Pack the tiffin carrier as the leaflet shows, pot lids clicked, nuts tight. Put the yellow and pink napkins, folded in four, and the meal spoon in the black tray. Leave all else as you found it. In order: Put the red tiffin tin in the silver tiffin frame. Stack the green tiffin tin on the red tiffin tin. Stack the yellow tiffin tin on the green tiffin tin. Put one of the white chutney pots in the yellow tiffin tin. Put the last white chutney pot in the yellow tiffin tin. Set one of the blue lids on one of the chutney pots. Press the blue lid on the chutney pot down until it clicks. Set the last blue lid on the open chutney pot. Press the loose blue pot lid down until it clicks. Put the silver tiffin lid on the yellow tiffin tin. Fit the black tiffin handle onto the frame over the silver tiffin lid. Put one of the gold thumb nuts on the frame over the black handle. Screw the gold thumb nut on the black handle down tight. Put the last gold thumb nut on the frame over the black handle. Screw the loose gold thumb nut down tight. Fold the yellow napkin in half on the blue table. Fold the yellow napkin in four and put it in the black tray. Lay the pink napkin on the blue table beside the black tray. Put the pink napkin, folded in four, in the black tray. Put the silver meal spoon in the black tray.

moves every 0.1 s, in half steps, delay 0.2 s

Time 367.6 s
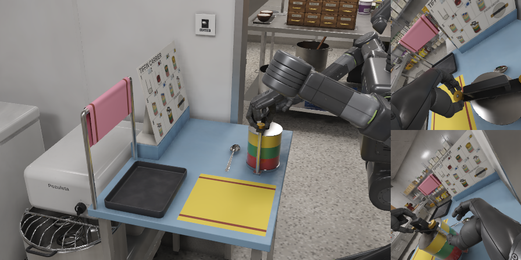C527 R578661621460521411409500541040t515520624i524575625m506574625r490541566l479539559e681617683 L554653569499600498599501483020t516473624i524438625m506438625r490457556l478459551e555582493

L501498497502536499500
L501498497502536499500
L501498497502536499500e503510464
L501498497502536499500
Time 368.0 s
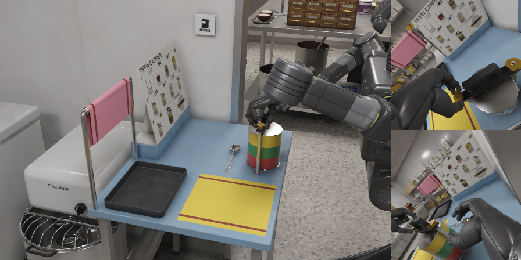C527 R578661621460521411409500541040t515520624i524575625m506574625r490541566l479539559e681617683 L554653569499600499590501457019t516472624i524438625m506438625r490457556l478459551e554586485

L501498497499536498500
L501498497499538498500
L501498497502538499500
L501498497502536499500
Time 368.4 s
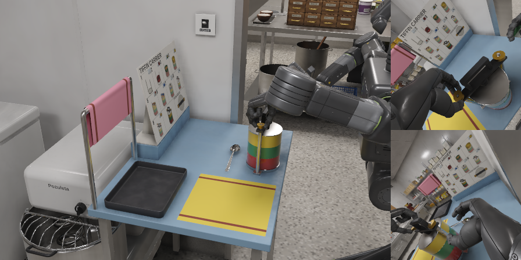C527 R578661621460521411409500541040t515520624i524575625m506574625r490541566l479539559e681617683 L554653569499600499576500435019t516472624i524438625m506438625r490457556l478459551e555588477

L501498497501536497500
L501498497499534498500t499486496i498508498e504508477
L501498497500528500500
L501498497500522500500
